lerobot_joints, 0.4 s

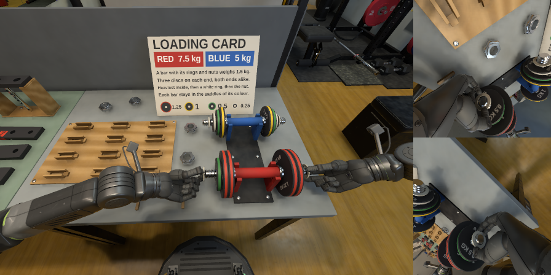R joints 64 95 -86 110 145 -56 69, 320 -298 885, 0 100 0, 15 0 -99, 34, tips 15 21 124, 24 70 125, 6 69 126, -10 42 57, -22 41 52. L joints 37 51 -62 138 51 -43 171, 323 -8 884, 19 -98 5, -15 2 99, 21, tips 17 -21 107, 17 -70 108, 7 -44 65, -10 -42 57, -21 -41 52. Torso joints 241. Base. Head -2 47. Camera 113 -4 1322, 62 -2 -79, -3 -100 0
{"right_j1.pos": 63.9, "right_j2.pos": 95.3, "right_j3.pos": -86.2, "right_j4.pos": 110.5, "right_j5.pos": 144.5, "right_j6.pos": -56.5, "right_j7.pos": 69.4, "right_grip.pos": 35, "right_thumb_x.pos": 15.2, "right_thumb_y.pos": 21.0, "right_thumb_z.pos": 124.0, "right_index_x.pos": 23.6, "right_index_y.pos": 70.2, "right_index_z.pos": 125.4, "right_middle_x.pos": 6.4, "right_middle_y.pos": 69.2, "right_middle_z.pos": 125.8, "right_ring_x.pos": -9.7, "right_ring_y.pos": 42.5, "right_ring_z.pos": 57.4, "right_little_x.pos": -21.9, "right_little_y.pos": 41.5, "right_little_z.pos": 52.3, "left_j1.pos": 36.7, "left_j2.pos": 51.3, "left_j3.pos": -61.6, "left_j4.pos": 137.7, "left_j5.pos": 51.1, "left_j6.pos": -43.3, "left_j7.pos": 171.1, "left_grip.pos": 22, "left_thumb_x.pos": 16.6, "left_thumb_y.pos": -21.4, "left_thumb_z.pos": 107.1, "left_index_x.pos": 17.5, "left_index_y.pos": -70.2, "left_index_z.pos": 108.1, "left_middle_x.pos": 6.7, "left_middle_y.pos": -44.4, "left_middle_z.pos": 64.8, "left_ring_x.pos": -9.8, "left_ring_y.pos": -41.9, "left_ring_z.pos": 57.3, "left_little_x.pos": -21.4, "left_little_y.pos": -40.8, "left_little_z.pos": 52.3, "t1.pos": 241.0, "forward.pos": 0.0, "left.pos": 0.0, "turn_left.pos": 0.0, "pan.pos": -1.8, "tilt.pos": 46.9}

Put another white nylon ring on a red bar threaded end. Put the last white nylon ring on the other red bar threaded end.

{"right_j1.pos": 63.9, "right_j2.pos": 95.4, "right_j3.pos": -86.2, "right_j4.pos": 110.6, "right_j5.pos": 144.5, "right_j6.pos": -56.4, "right_j7.pos": 69.4, "right_grip.pos": 20, "right_thumb_x.pos": 15.7, "right_thumb_y.pos": 28.9, "right_thumb_z.pos": 123.3, "right_index_x.pos": 23.7, "right_index_y.pos": 65.9, "right_index_z.pos": 124.2, "right_middle_x.pos": 6.3, "right_middle_y.pos": 66.4, "right_middle_z.pos": 124.2, "right_ring_x.pos": -9.8, "right_ring_y.pos": 42.6, "right_ring_z.pos": 57.1, "right_little_x.pos": -21.4, "right_little_y.pos": 40.6, "right_little_z.pos": 53.0, "left_j1.pos": 34.1, "left_j2.pos": 48.2, "left_j3.pos": -58.7, "left_j4.pos": 137.4, "left_j5.pos": 50.3, "left_j6.pos": -46.4, "left_j7.pos": 170.3, "left_grip.pos": 6, "left_thumb_x.pos": 16.2, "left_thumb_y.pos": -24.4, "left_thumb_z.pos": 105.9, "left_index_x.pos": 17.8, "left_index_y.pos": -65.2, "left_index_z.pos": 106.6, "left_middle_x.pos": 6.7, "left_middle_y.pos": -44.5, "left_middle_z.pos": 64.8, "left_ring_x.pos": -10.0, "left_ring_y.pos": -41.2, "left_ring_z.pos": 57.8, "left_little_x.pos": -21.1, "left_little_y.pos": -40.8, "left_little_z.pos": 52.3, "t1.pos": 240.9, "forward.pos": 0.0, "left.pos": 0.1, "turn_left.pos": 0.0, "pan.pos": -1.9, "tilt.pos": 46.9}
